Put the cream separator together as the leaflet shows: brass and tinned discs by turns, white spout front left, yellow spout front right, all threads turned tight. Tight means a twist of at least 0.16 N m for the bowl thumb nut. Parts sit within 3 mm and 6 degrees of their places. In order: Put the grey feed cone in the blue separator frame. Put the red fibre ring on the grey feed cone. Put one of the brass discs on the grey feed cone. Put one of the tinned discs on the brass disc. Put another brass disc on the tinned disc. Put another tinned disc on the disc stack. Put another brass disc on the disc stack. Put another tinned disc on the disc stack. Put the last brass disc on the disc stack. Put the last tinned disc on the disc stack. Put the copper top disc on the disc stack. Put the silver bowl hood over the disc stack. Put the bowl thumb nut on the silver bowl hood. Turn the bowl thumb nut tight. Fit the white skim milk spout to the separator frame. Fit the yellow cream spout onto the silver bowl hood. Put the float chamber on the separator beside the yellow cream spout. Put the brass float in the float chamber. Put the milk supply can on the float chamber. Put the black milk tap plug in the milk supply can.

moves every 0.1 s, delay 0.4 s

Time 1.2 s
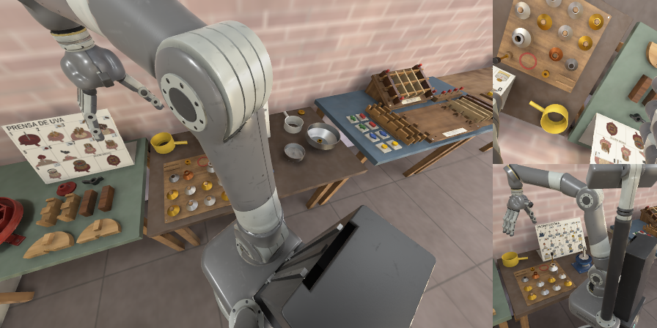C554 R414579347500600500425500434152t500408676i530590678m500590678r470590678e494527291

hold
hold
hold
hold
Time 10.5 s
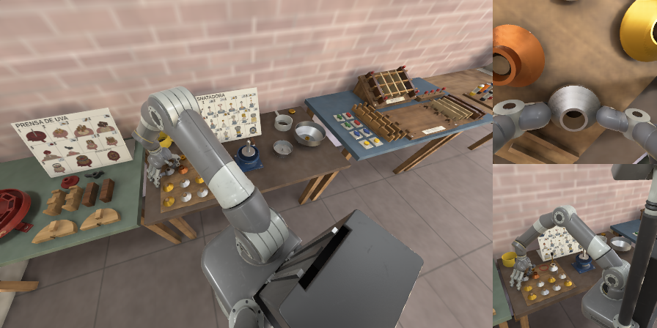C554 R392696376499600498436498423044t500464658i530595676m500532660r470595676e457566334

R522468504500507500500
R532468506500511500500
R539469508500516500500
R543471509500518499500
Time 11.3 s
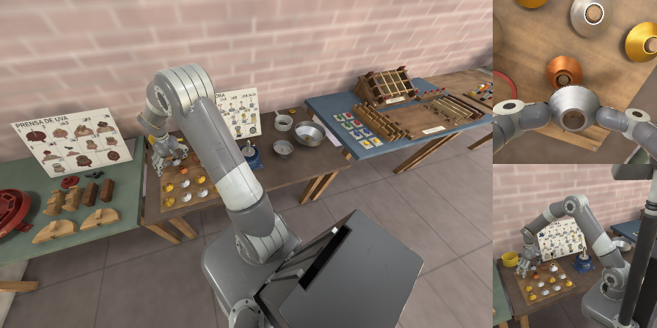C554 R411674380498600500419498442044t500464658i530595676m500532660r470595676e473548326

R549481509500518499500
R550483509500518499500
R550485510500519499500
R550486510499519499500
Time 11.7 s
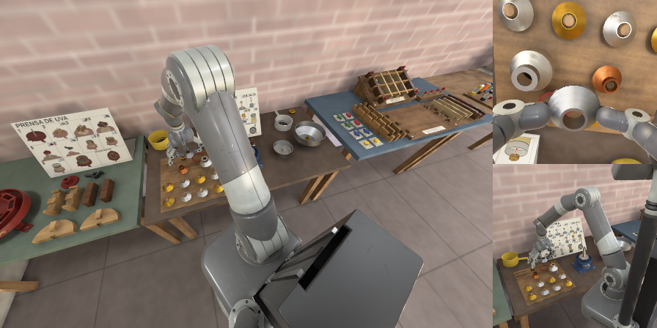C554 R432664384498600501406498467044t500464658i530595676m500532660r470595676e484539319

R550487510499518499500
R551489510500518499500
R551490510500518499500
R551492510500518499500
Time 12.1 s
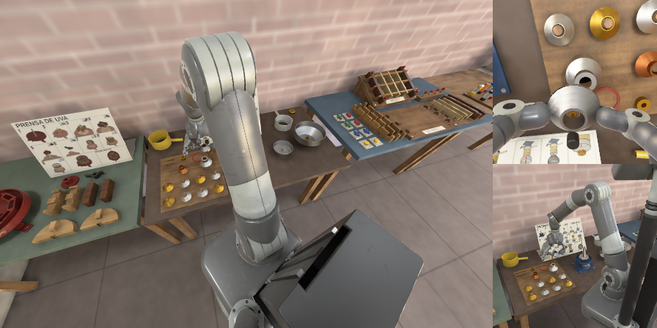C554 R454657388498600501400498495044t500464658i530595676m500532660r470595676e493534314

R551493510500518499500
R550495510500516499500
R546497509500513499500
R538499508500509499500
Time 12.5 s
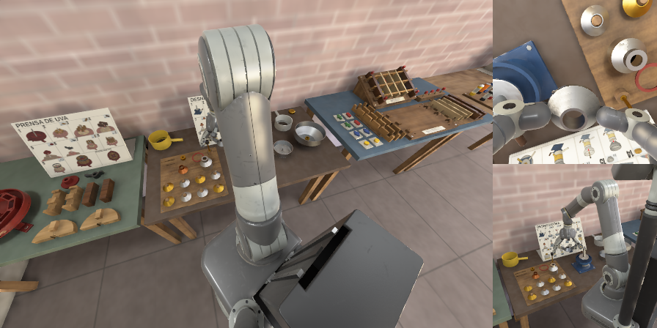C554 R477653392499600501403499523044t500464658i530595676m500532660r470595676e500531311

R530501506500505499500
R522501504
R515501503
R508501502500500500500
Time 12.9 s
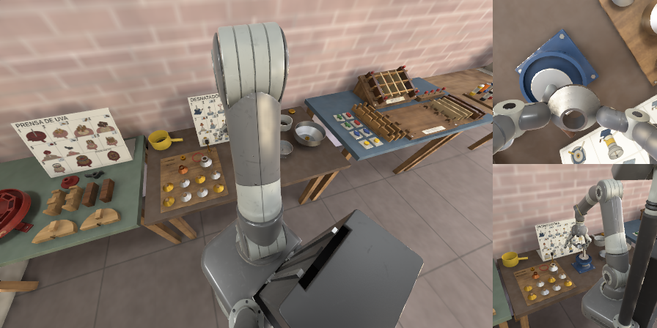C554 R497651396500600501409499542044t500464658i530595676m500532660r470595676e504531311

hold
hold
R500500499
R501504500
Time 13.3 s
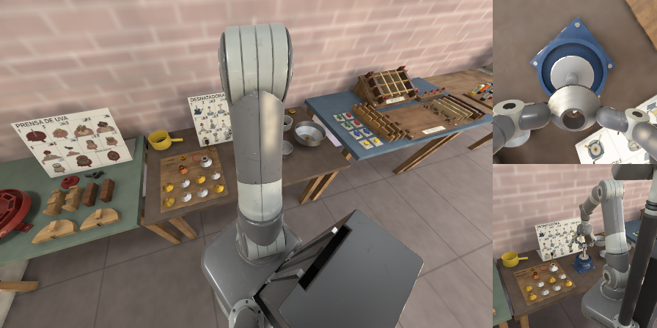C554 R504652398500600501410500544044t500464658i530595676m500532660r470595676e506531312

R501507501499500499500
R501511500
R500511500
R500509500t500508497m500489497
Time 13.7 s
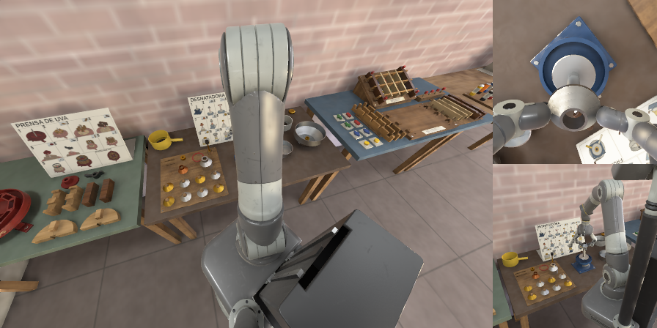C554 R504652398500600501410500544044t500464658i530595676m500532660r470595676e506532313

R500506500
R500505500
R500504500
R500505500
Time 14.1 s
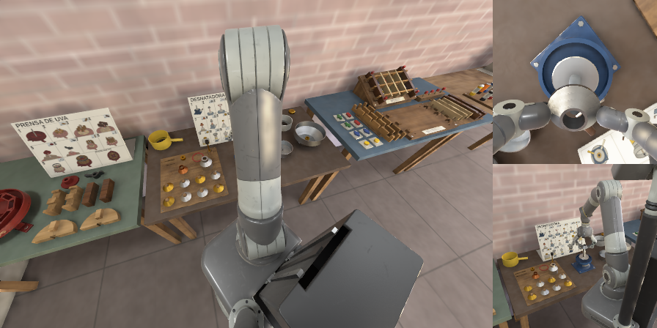C554 R505657398501600500410501544044t500464658i530595676m500532660r470595676e505533316

R500505500
R500507500
R500509500e495503505
R500510500
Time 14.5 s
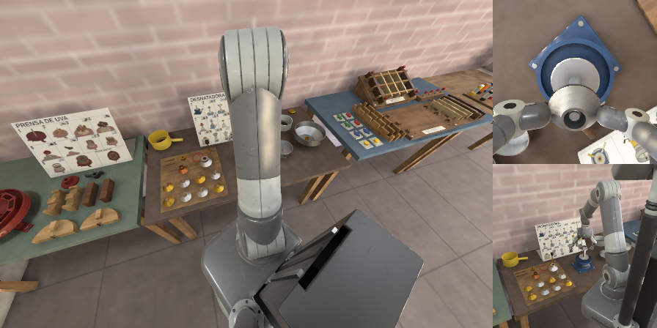C554 R505659398501600500410501544043t500465658i530595676m500532661r470595676e505533317

R500509500
R500509500
R500510500
R500510500
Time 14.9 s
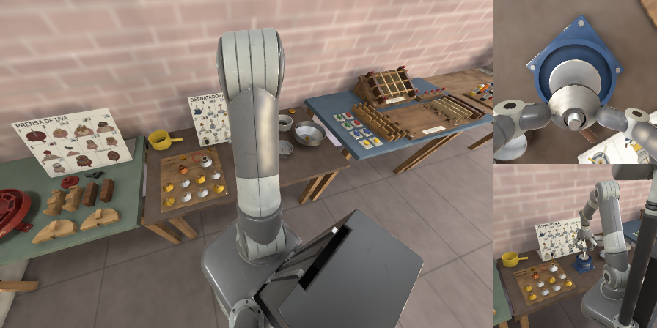C554 R505664398501600500410501544043t500465658i530595676m500532661r470595676e503534319

R500510500
R500509500
R500509500
R500509500
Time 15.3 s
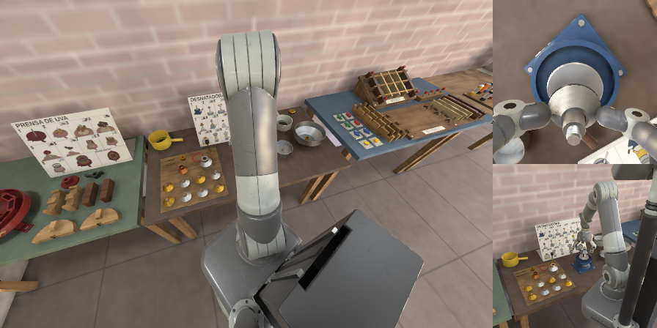C554 R505667398501600500410501544043t500465658i530595676m500532661r470595676e503536321

R500509500
R500510500
R500509500
R500508500
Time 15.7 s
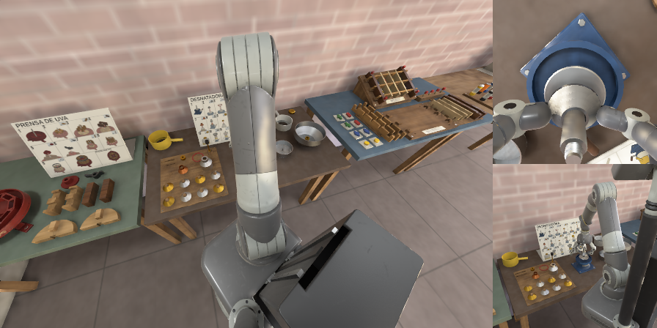C554 R505672398501600500410501544043t500465658i530595676m500532661r470595676e503537324

R500507500t500506498m500491497
R500504500t500502499m500497499
Rt500499501m500501500
Rt500498503m500503500
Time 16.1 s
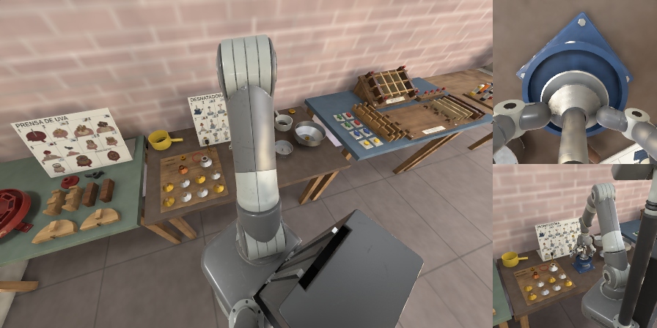C554 R505676398501600500410501544043t500465658i530595676m500532661r470595676e502539326

Rt500497505m500504501
Rt500499503
Rt500498502m500503501
Rt500497502
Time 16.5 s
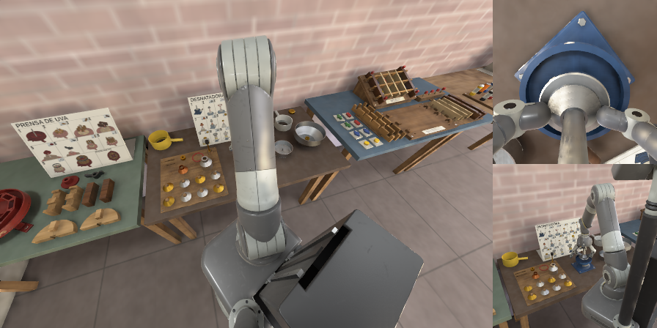C554 R505677398501600501410501544045t500464659i530595676m500532660r470595676e502539327

hold
Rt500496501
Rt500497500
Rt500497499
Rt500499498
Rt500499497
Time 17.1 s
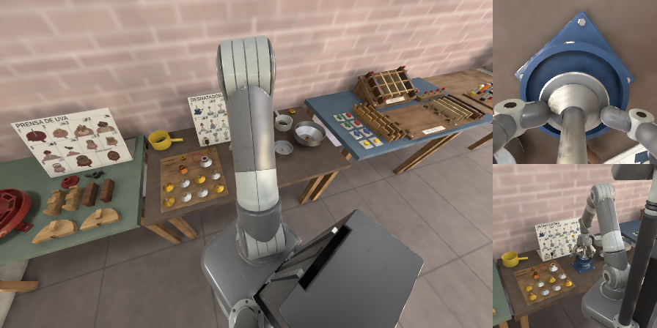C554 R505676398501600500410501544049t500463660i530595676m500536661r470595676e502539326

Rt500500498m500500501
Rt500501501
hold
Rt500501502
hold
Rt500500501m500500502
hold
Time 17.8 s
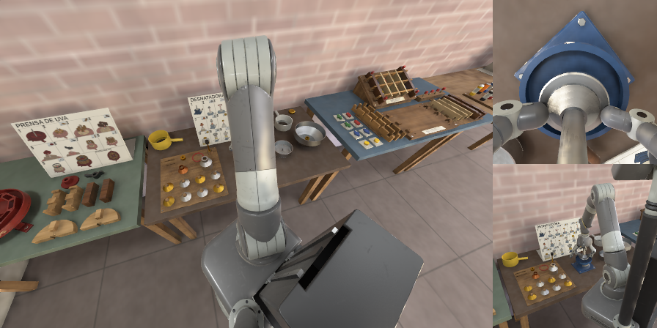C554 R505676398501600501410501544050t500463660i530595676m500536662r470595676e502539327

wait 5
R500497499t500501499
R500489499t500501498
R500475500t500501500i500508496m500502503r500508496
R500463500t500498501i500517491m500502502r500517491
R496454501500498500500t500498502i500517491m500501501r500517491
R490451501500496500500t500496504i500516490m500503504r500516490
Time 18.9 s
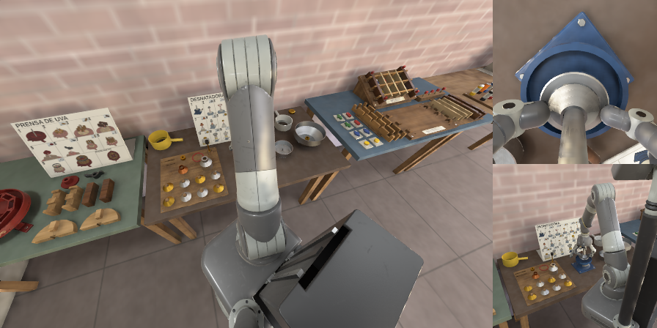C554 R505674398501600501410501544049t500464660i530595676m500536663r470595676e502538325

R480457502499495500500t500494508i500514489m500504506r500514489
R471468503499494500500i500511491m500503505r500511491
R460482504499492500500t500496505i500508493r500508493
R453495504499492500500
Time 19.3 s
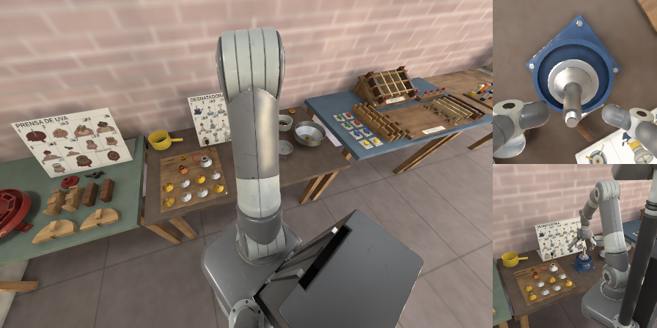C554 R503655398501600501409500541053t500462661i530613667m500538665r470613667e504532314

R448507504500491500500
R448515505500491500500
R450521504500491501500
R451525504500491501500
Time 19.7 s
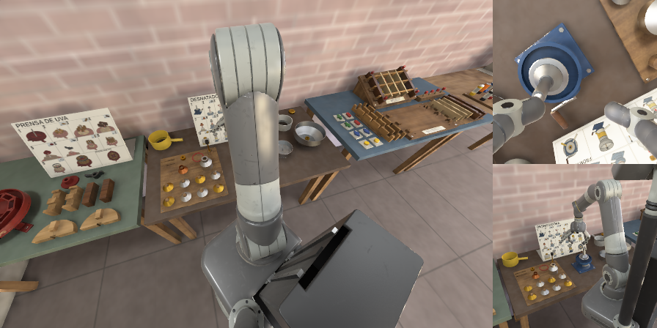C554 R486646400501600501405500531062t500456669i530624658m500542670r470624658e501532313

R453528504500491501500
R454530504500491501500
R457532504501491501500
R457534503501491501500
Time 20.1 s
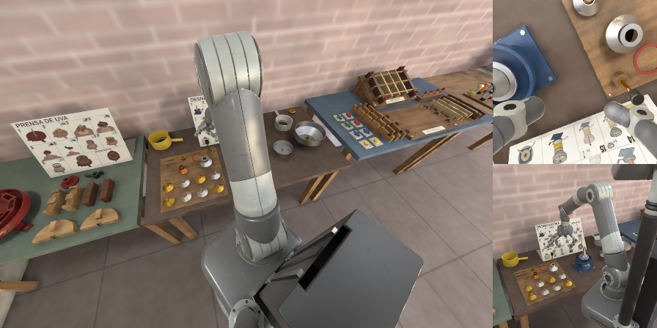C554 R464655401501600500402501518062t500456669i530624657m500542670r470624657e492537320

R459536503501491501500
R461537504500492501500
R467535503500494501500
R474530503501496501500
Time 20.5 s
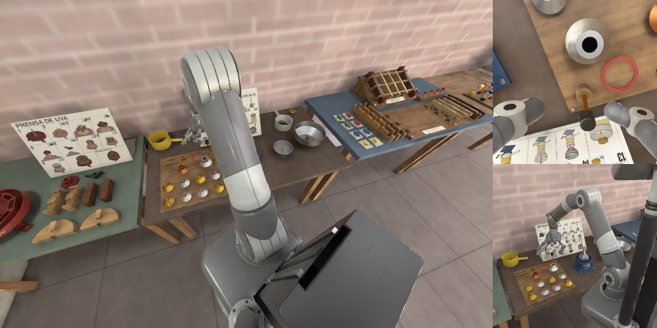C554 R444669403500600500400500504062t500456669i530624657m500542670r470624657e482546329

R483522502
R490514501
R496506501
R499501500
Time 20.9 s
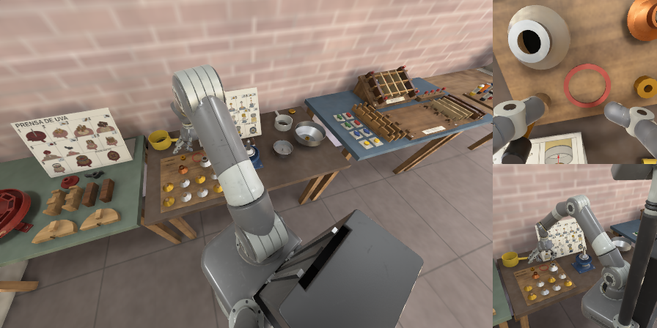C554 R429684404500600499400500495062t500456669i530624657m500542670r470624657e473557337

hold
R501500500
hold
hold
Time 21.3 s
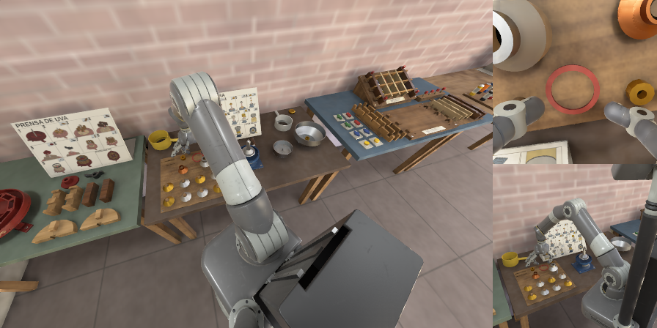C554 R426688404500600500400500494062t500456669i530624657m500542670r470624657e471560339

R501503500
R501508500
R501514501
R500519501500501501500
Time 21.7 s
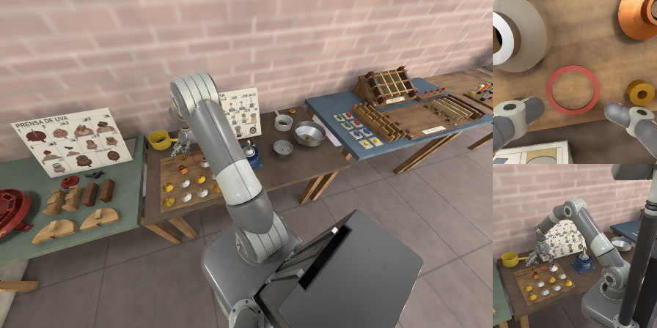C554 R427688404499600500400499494062t500456669i530624657m500542670r470624657e471560339

R500519500
R501515500500500500500
R500511499
R500511499
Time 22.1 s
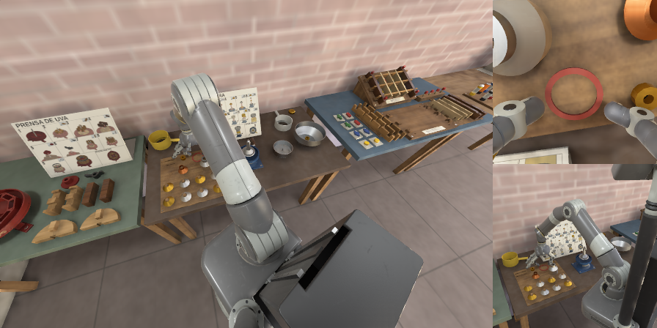C554 R427694404499600500400499495062t500456669i530624657m500542670r470624657e470563341

Rt500504496m500495493
Rt500506492m500495493
Rm500495493
R498507499m500501500
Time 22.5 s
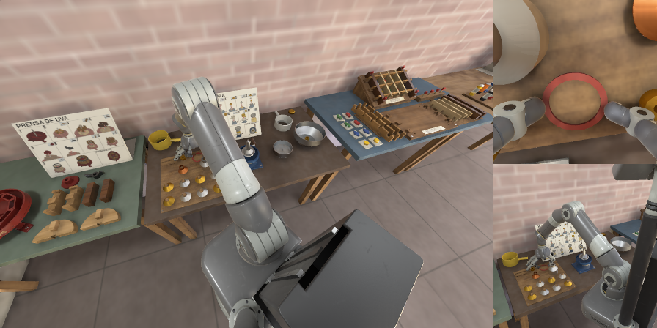C554 R427697405500600500400500495061t500457667i530624657m500541670r470624657e469565342

Rt500502500m500498500
Rt500500506i500498502m500494500r500498502
Rt500503506i500493506m500491499r500493506
Rm500491498
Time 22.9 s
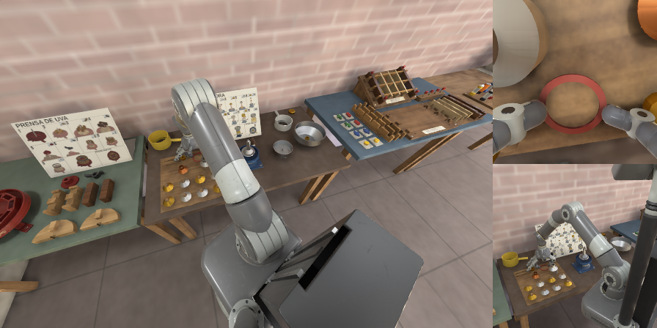C554 R427698405500600500400500495055t500460660i530624657m500539663r470624657e469565342

Rt500506500i500492506m500490495r500492506
Ri500492506r500492506
Ri500492506r500492506
Ri500492505m500490497r500492505
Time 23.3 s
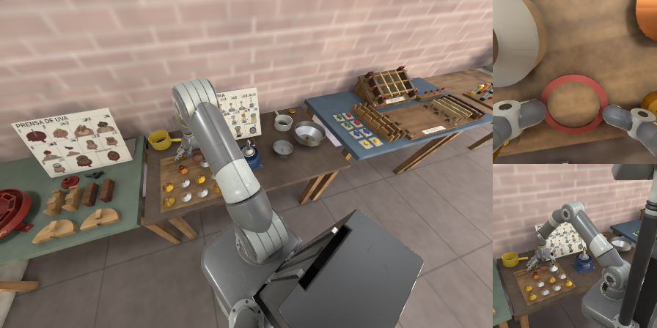C554 R427698405500600500400500495057t500458664i530620661m500539664r470620661e469565342

Ri500492505r500492505
R500504499i500492505r500492505
R500502499i500492505r500492505
R500500499i500492505r500492505
